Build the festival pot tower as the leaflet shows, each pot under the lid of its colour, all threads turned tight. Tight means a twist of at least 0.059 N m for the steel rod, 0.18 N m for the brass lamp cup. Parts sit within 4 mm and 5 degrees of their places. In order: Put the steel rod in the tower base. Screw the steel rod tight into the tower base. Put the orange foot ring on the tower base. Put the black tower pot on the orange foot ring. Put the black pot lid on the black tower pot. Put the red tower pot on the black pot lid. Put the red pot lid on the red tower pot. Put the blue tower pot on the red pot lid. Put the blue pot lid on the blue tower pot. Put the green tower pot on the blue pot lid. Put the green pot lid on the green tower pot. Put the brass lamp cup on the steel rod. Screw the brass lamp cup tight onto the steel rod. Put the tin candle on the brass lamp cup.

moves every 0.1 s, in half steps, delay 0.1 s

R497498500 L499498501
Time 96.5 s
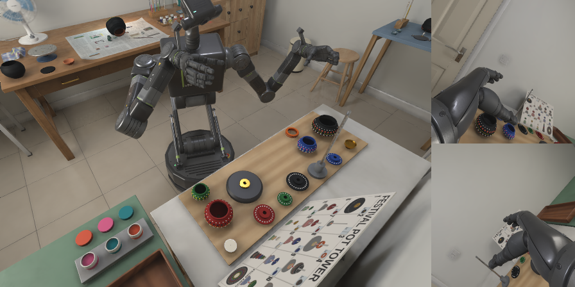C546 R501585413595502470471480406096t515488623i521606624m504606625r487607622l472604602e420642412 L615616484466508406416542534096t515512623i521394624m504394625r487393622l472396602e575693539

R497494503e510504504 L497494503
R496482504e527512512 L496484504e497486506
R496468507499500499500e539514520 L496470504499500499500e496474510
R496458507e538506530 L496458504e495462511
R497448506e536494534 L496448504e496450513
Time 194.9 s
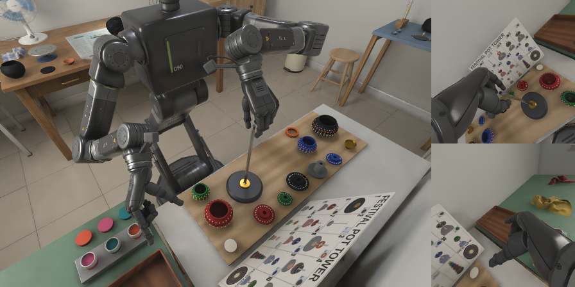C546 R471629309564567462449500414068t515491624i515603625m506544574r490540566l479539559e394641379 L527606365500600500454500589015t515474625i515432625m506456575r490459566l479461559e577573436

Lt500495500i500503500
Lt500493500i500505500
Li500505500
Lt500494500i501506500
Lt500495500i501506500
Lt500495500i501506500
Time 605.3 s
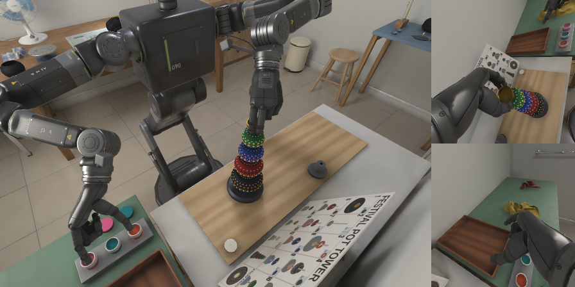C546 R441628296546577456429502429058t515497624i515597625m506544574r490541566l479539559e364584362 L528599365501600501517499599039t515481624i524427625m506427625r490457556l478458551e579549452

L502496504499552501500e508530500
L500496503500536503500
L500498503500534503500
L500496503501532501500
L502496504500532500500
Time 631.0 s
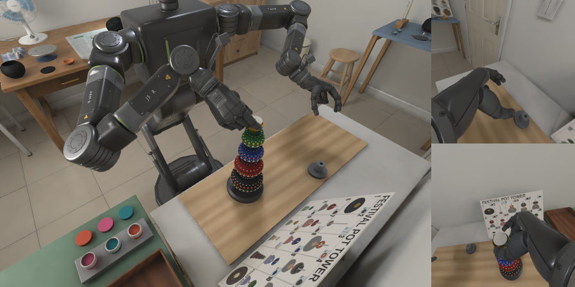C546 R526595364568570521529500404031t515515624i515578625m506543570r490541562l478540556e426599341 L603628414519567428403500474070t515496625i524411626m506411626r490460566l479461559e587581516

R420464468r500500502
R414470462m500500502e394474504
R414480460r500500501l501500501
R421484464
R438490472
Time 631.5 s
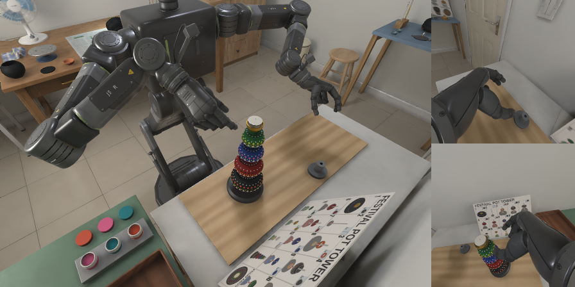C546 R508588356568570521529500404033t515514624i515580625m506543574r490540565l478540558e405594342 L603628414520567428403500474070t515496625i524411626m506411626r490460566l479461559e587581516

R458492480l500499501
R480496489
hold
Rl500500501
hold
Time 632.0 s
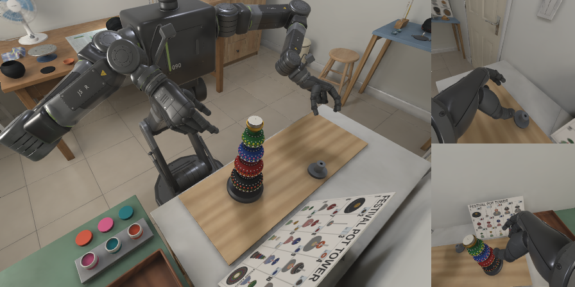C546 R498587352568570521529500404033t515514624i515580625m506543574r490540566l478539559e393592345 L603628414520567428403500474070t515496625i524411626m506411626r490460566l479461559e587581516

hold
hold
hold
hold
hold
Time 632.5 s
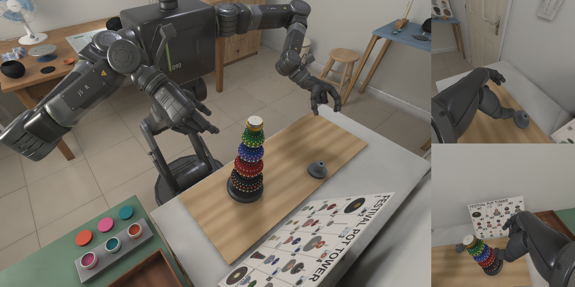C546 R499587352568570521529500404033t515514624i515580625m506543574r490540566l478539559e393592345 L603628414520567428403500474070t515496625i524411626m506411626r490460566l479461559e587581516

hold
hold
hold
hold
hold
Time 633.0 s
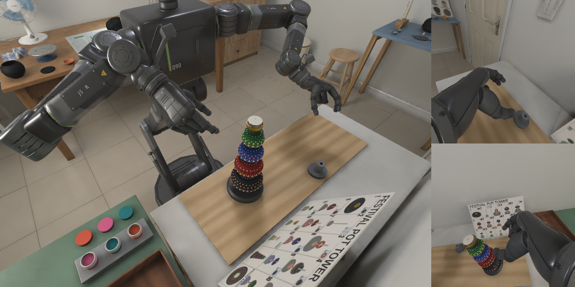C546 R499587352568570521529500404033t515514624i515580625m506543574r490540566l478539559e393592345 L603628414520567428403500474070t515496625i524411626m506411626r490460566l479461559e587581516

done
